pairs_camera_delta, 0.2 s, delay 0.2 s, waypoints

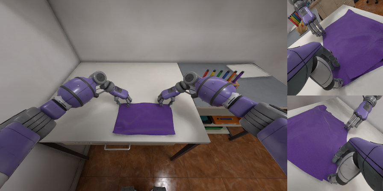R 144 58 625, 0 67 75, -100 -1 0, 32, tips 15 23 125, 21 70 126, 4 70 125, -12 71 122. L -130 56 624, 0 67 75, -100 0 0, 32, tips 15 -23 124, 24 -70 125, 6 -70 125, -10 -40 66. Base. Head 0 49. Camera 1328, 0 -66 -75

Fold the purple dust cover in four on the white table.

R: position x=+0 y=+3 z=+4 rotation rx=+0.2 ry=+0.5 rz=+0.4 grip=-1 thumb thumb_x=+0 thumb_y=+0 thumb_z=+0 index index_x=+0 index_y=+1 index_z=+0 middle middle_x=+0 middle_y=+0 middle_z=+0 ring ring_x=+0 ring_y=+0 ring_z=+0 | L: position x=+0 y=+4 z=+5 rotation rx=+0.1 ry=-0.3 rz=-0.1 grip=-1 thumb thumb_x=+0 thumb_y=+0 thumb_z=+0 index index_x=+0 index_y=+0 index_z=+0 middle middle_x=+0 middle_y=+0 middle_z=+0 ring ring_x=+0 ring_y=+0 ring_z=+0 | base forward=+0 left=+0 turn_left=+0.0 | head pan=+0.7 tilt=+0.0
